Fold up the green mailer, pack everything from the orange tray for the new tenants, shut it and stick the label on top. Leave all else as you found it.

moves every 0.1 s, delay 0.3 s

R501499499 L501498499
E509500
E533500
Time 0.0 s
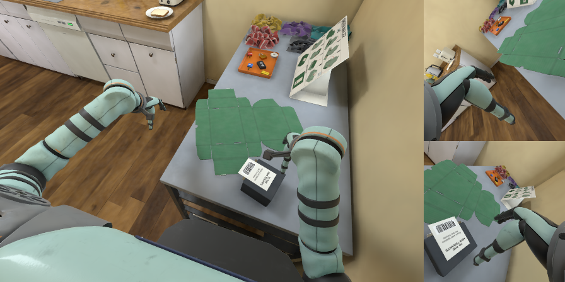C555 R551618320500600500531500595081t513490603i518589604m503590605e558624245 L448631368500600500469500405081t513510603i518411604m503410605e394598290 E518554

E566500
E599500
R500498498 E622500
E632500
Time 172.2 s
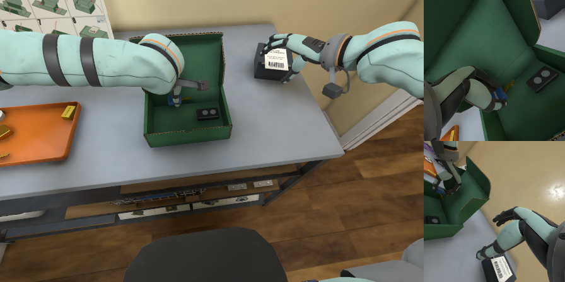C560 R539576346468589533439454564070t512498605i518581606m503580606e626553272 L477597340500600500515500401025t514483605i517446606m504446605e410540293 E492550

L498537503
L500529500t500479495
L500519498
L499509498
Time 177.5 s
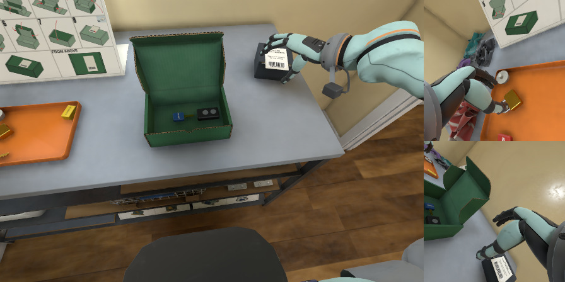C560 R539576346468589533439454564070t512498605i518581606m503580606e626553273 L349608325500600500581499441048t513491604i518430605m503430605e368536241 E492550

L501515499
L500511499
L500504499
L501500499
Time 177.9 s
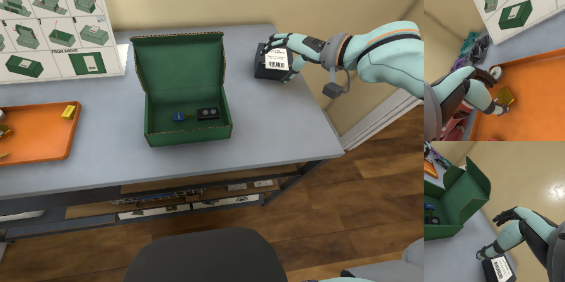C560 R539576346468589533439454564070t512498605i518581606m503580606e626553273 L349616325500600500579500439052t513493604i518429605m503428605e368539243 E492550

hold
hold
hold
hold
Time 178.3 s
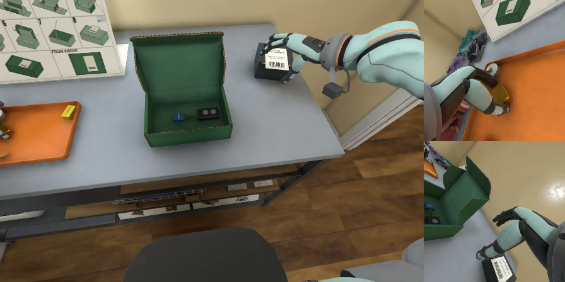C560 R539576346468589533439454564070t512498605i518581606m503580606e626553273 L349619325500600500580500439052t513493604i518429605m503428605e368541244 E492550

L501497499
hold
L501498499
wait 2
Lt500494500i500505500m500505500
hold
Lt500494500i500505500m500505500
Lt500501500i500505500m500505500
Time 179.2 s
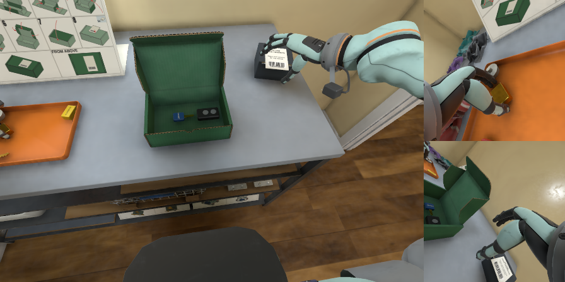C560 R539576346468589533439454564070t512498605i518581606m503580606e626553273 L349619325500600500580500439052t513493604i518429605m503428605e368541244 E492550

Li500505500m500505500
Li500505500m500505500
Lt500501500i500505500m500505500
Li500501500m500505500
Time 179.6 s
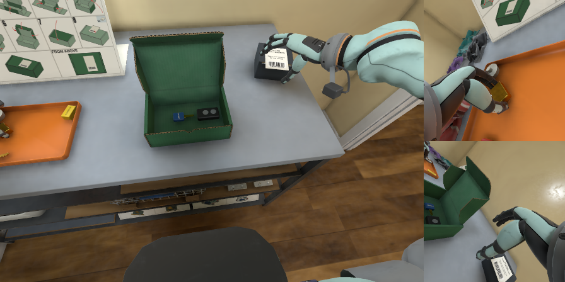C560 R539576346468589533439454564070t512498605i518581606m503580606e626553273 L349619325500600500580500439041t513489604i518435605m503435605e368541244 E492550

Li500499500m500506500
Lt500498500i500501500m500501500
Lt500490500i500506499m500502499
Lt501482498i500511498m500504498
Lt501478497i500513497m501506498
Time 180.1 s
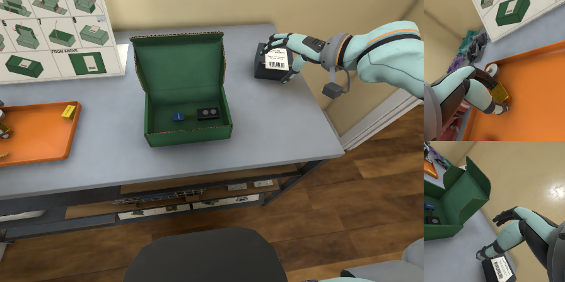C560 R539576346468589533439454564070t512498605i518581606m503580606e626553273 L349619325500600500580500439039t513491604i518439605m503441606e368541244 E492550

Lm501507498
L501491499t501479496i499514497m501508498
L502476499
Re499502501 L514470498500502500500e501485494
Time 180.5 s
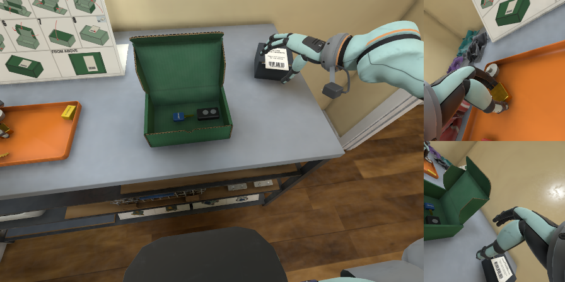C560 R539576346468589533439454564070t512498605i518581606m503580606e626553273 L349619325500600500580500439035t513488605i518441605m503441605e368541244 E492550

L533473497500505500500
L548480496500507500500
L557488496500508500500
L560491496500508500500
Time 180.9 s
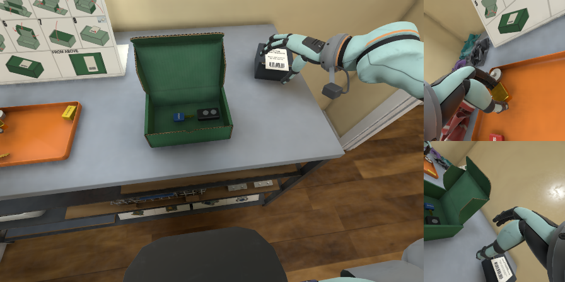C560 R539576346468589533438454564070t512498605i518581606m503580606e626554273 L354611325500600500578500438035t513488605i518441606m504441606e369537241 E492550

L560491496499508500500
L561491496499509499500
Re499501502 L561490496500509499500e506499520
L561490495500509500500e509499525
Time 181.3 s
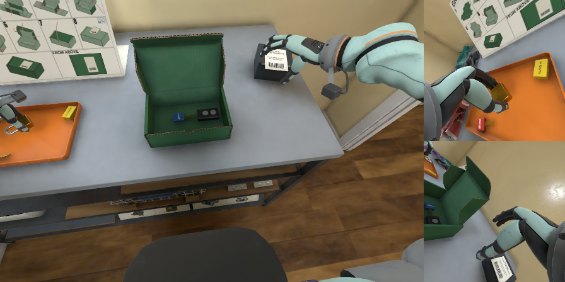C560 R539577346468589533439454564070t512498605i518581606m503580606e626554273 L378606324499600501570501429035t513488605i518441606m504441606e368534241 E492550

L561491495500509500500e510501529
L561491496500508499500e513500533
L561491496499508499500e516502536
L560491496499509500500e520502538
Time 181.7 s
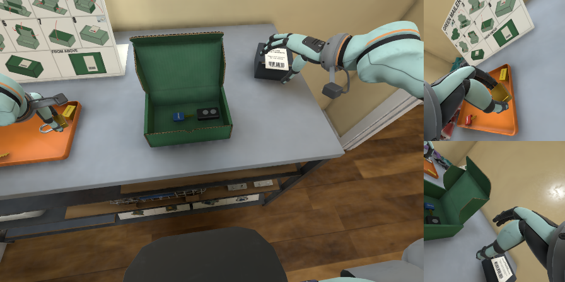C560 R539576346468589533439454564070t512498605i518581606m503580606e626553273 L405602322499600501560501420035t513488605i518441606m504441606e371533248 E492550

L560491496500509500500e526498540
L560493497500510499500
L560495501500512499500
L559496505500514500500
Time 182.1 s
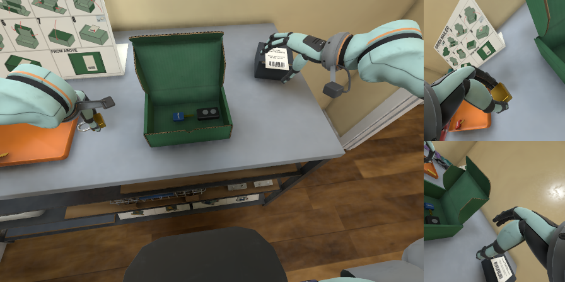C560 R539576346468589533439454564070t512498605i518581606m503580606e626553272 L431599320499600500549501413035t513488605i518441606m504441606e378534263 E492550

L558497508500514500500
L556498511500512499500
L552498515500510499500t503479496m500508497
L548498517500508499500
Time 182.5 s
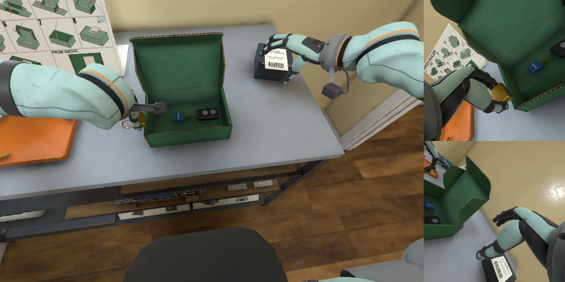C560 R539576346468589533439454564070t512498605i518581606m503580606e626553273 L458597322499600500532501405035t513488605i518441606m504441606e393534281 E492550

L546498519501507499500
L535498515501505499500
L515497507
L501497501
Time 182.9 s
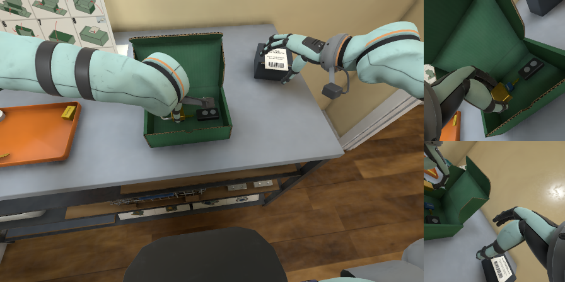C560 R539576346468589533439454564070t512498605i518581606m503580606e625553273 L481598329499600499518500402035t514488605i518441606m504441606e411536293 E492550

L498498499
Lt500479496
L499508500
L500526500
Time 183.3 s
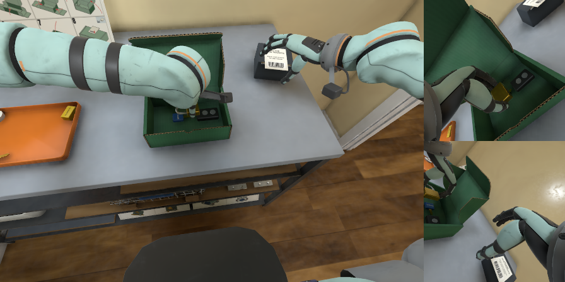C560 R538576346468589533439454564070t512498605i518581606m503580606e625553272 L488597332499600500515500401035t514488605i517441606m504441605e419538296 E492550

L500536500
L498538500
L498532499
L499523498
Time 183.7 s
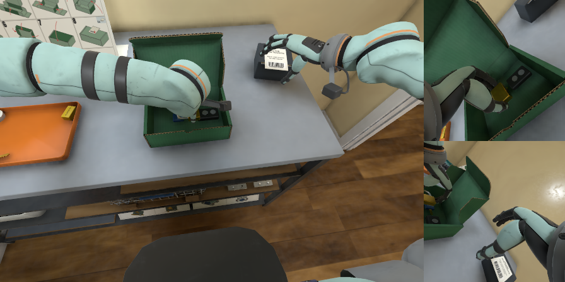C560 R538576346468589533439454564070t512498605i518581606m503580606e625553273 L488605333499600500515500401035t513488605i517441606m504441605e419542296 E492550

L500512498
L499504499
hold
hold
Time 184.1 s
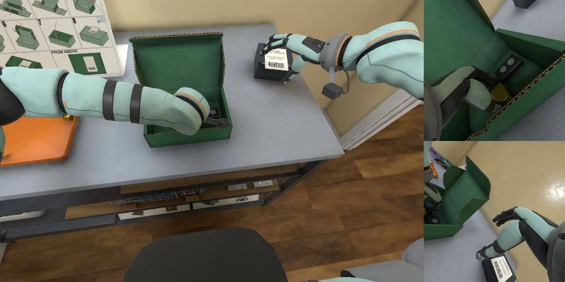C560 R538576346468589533439454564070t512498605i518581606m503580606e626553272 L488619333500600500515500401035t513488605i517441606m504441605e421552296 E492550

L499498499
hold
Lt500489499i500507499m500504499
Lt501500500i500501500m500501500
Lt500501500i500499500m500499500
L499499499t500501500i500498500m500498500
Lt500501500i500498500m500497500
Lt500502500i500497500m500497500
Lt500503500i500493500m500494500
Lt499502499i500494499
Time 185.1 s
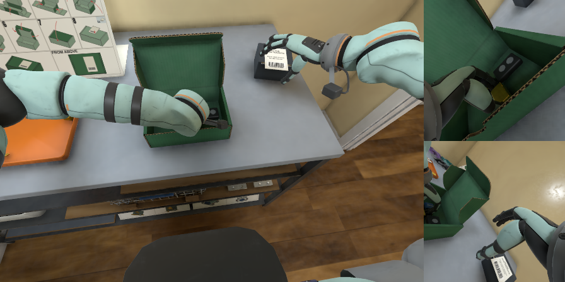C560 R538576346468589533439454564070t512498605i518581606m503580606e625553273 L488619333500600500515500401039t513491605i518439606m504439606e420553296 E492550

Lt499499499
Lt499496500
L499489498t500496500
L499473498
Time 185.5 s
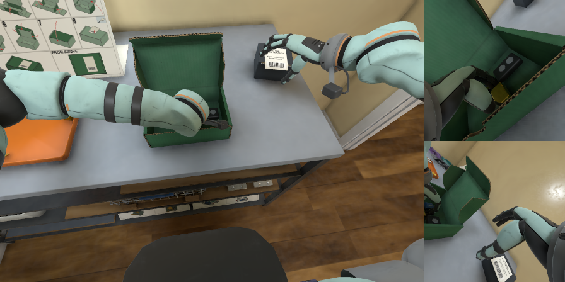C560 R538576346468589533439454564070t512498605i518581606m503580606e625553273 L488620333500600500515500401047t513493605i518433606m504434606e420554296 E492550

L499458499t500498500i500501500
L497450498
L483458491500495500500
L462476482500488500500
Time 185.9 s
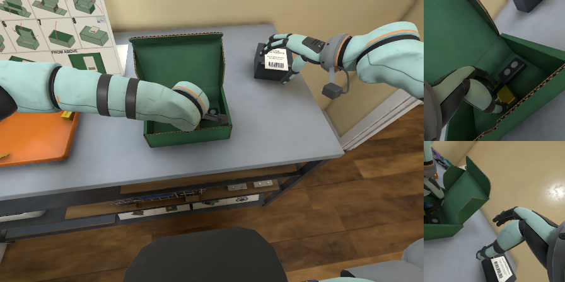C560 R538576346468589533439454564070t512498605i518581606m503580606e625553272 L487612333500600500515500401044t513489604i518432605m504433606e420550296 E492550

L446490478500482500500
L440497479499476500500
L439499482499471500500
L439499486499467501500
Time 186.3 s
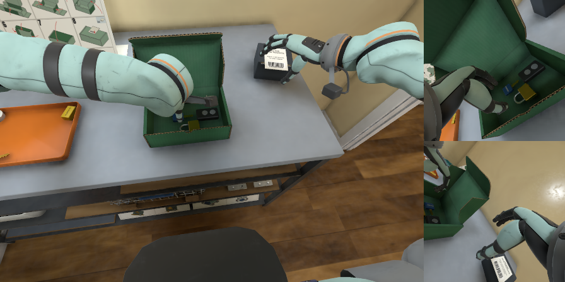C560 R538576346468589533439454564070t512498605i518581606m503580606e625553273 L476598328500600501527501404043t513489604i518433605m504433606e412537293 E492550

L439499489499466501500
L437500490499468501500
Re499501502 L436501490499472501500e480479475
L436502489499475501500e484473473
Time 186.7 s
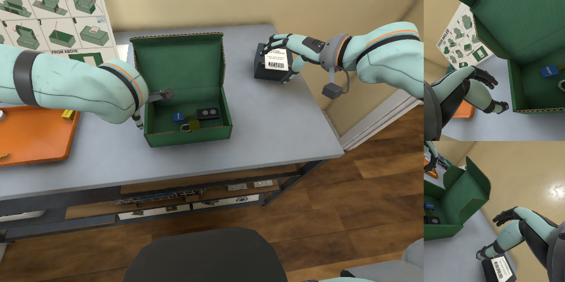C560 R539576346468589533439454564070t512498605i518581606m503580606e626553273 L450597321501600501566500425043t513489604i518433605m504433606e399529284 E492550

L437501489500477501500e482484472
L437501490500478501500e478497471
L436502490500477501500
L436502489500477501500
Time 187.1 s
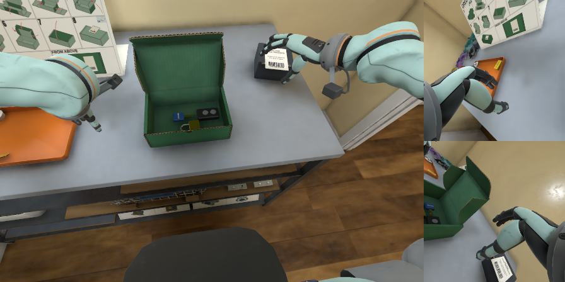C560 R539576346468589533439454564070t512498605i518581606m503580606e626553273 L423598317501600500590499457043t513489604i518433605m504433606e389521272 E492550

L436502489500478501500
L436502489499478501500
L437502489499478501500
L437502489500478501500
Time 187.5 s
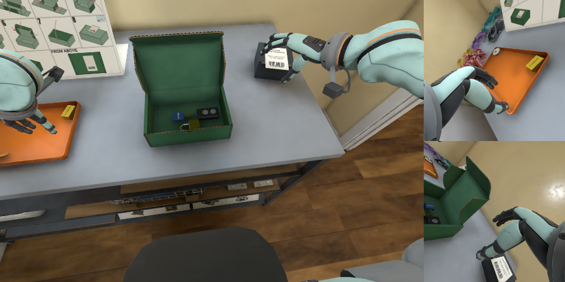C560 R539576346468589533439454564070t512498605i518581606m503580606e626553272 L399599313501600501599499486043t513489604i518433605m504433606e379520258 E492550

L436502489500478501500
L436502489500478501500
L451501491500483501500
L477500495500492502500
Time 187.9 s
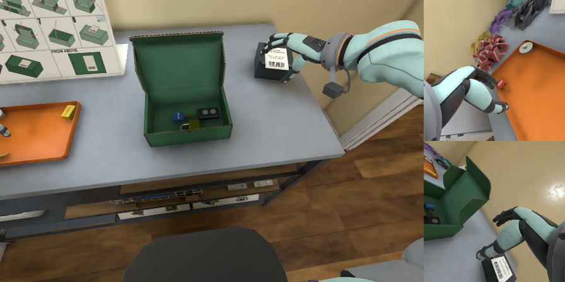C560 R539576346468589533439454564070t512498605i518581606m503580606e626553273 L367600308501600500597499523043t513489604i518433605m504433606e374523249 E492550

hold
L500498499
hold
L499508498501501500500t500504500i500496500m500496499
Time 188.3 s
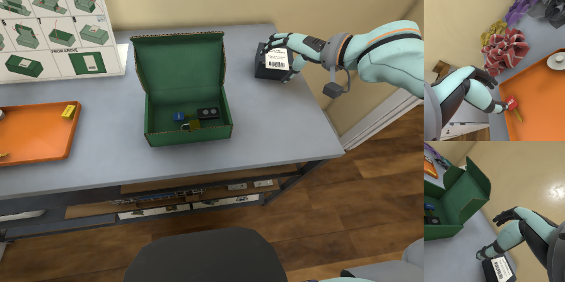C560 R539576346468589533438454564070t512498605i518581606m503580606e626553273 L351601306501600500591500542043t513489604i518433605m504433606e373526247 E492550

L498525498501503500500
L498531498500503500500t500503500
L499526498
L500521499e503507512
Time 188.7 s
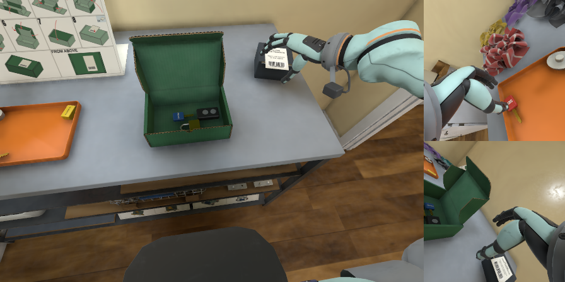C560 R539576346468589533439454564070t512498605i518581606m503580606e626553273 L351604306500600500591500541046t513490604i518432605m504431605e372526247 E492550

L500519499
L500514499
L501506499
hold
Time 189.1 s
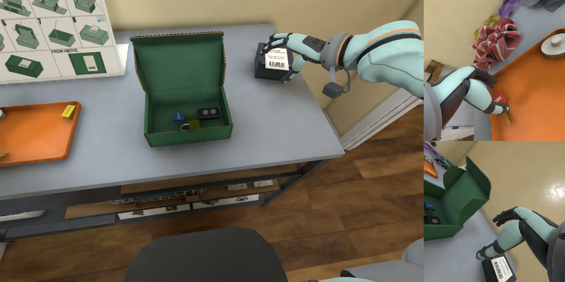C560 R539576346468589533439454564070t512498605i518581606m503580606e626553273 L350617305500600500592500539050t513492604i518429605m504429605e373531251 E492550

hold
Lm500500501
hold
Lt500501500
hold
hold
L500500498
L500500497
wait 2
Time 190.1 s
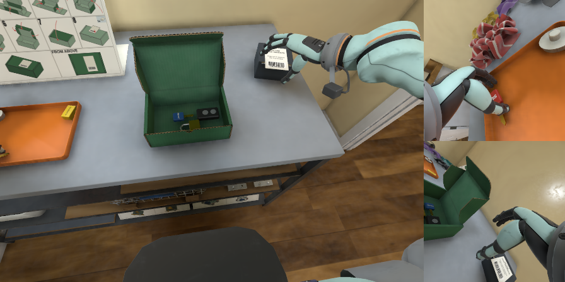C560 R539576346468589533439454564070t512498605i518581606m503580606e626553273 L350619306500600500592500539051t513492604i518429605m504429605e373532253 E492550

hold
Lt500495500i500506500m499505500
hold
Lt500495500
Lt500496500i500505500m500505500
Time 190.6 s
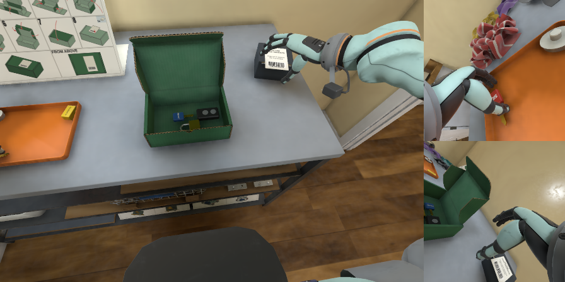C560 R539576346468589533439454564070t512498605i518581606m503580606e626553273 L350619305500600500592500539051t513492604i518429605m504430605e373532253 E492550

Lt500496500i500505500m500505500
L501499499t500496500
Lt500496500i500505500m500505500
Lt500496500i500504500m500505500
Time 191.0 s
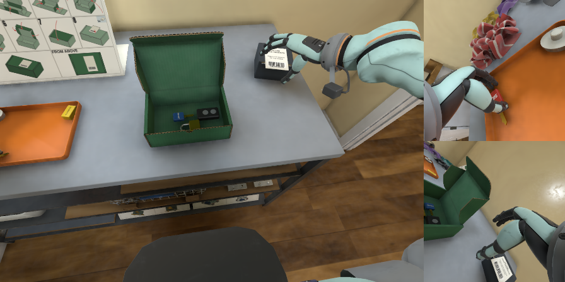C560 R539576346468589533439454564070t512498605i518581606m503580606e626553273 L350619305500600500592500539040t513487605i518436605m503434605e373532253 E492550

Lt500495500i500504500
Lt500495500i500505500m500505500
Lt500500499m500499500
Lt500496500i500501500m500501500
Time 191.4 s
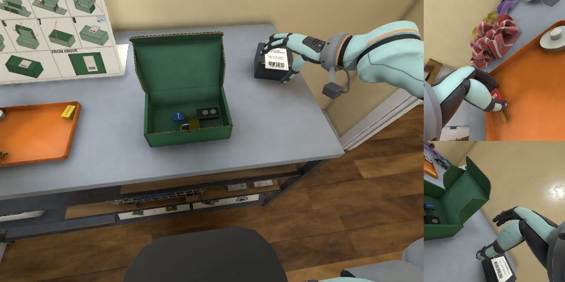C560 R539576346468589533439454564070t512498605i518581606m503580606e626553273 L350619305500600500592500539032t513485605i518441605m503440605e373532253 E492550

Lt500488498i500504499m500503499
Lt501481496i500508497m501506498
L501492499t501480495i499510497m501507498
L501479499t500481495i499508498m501511497
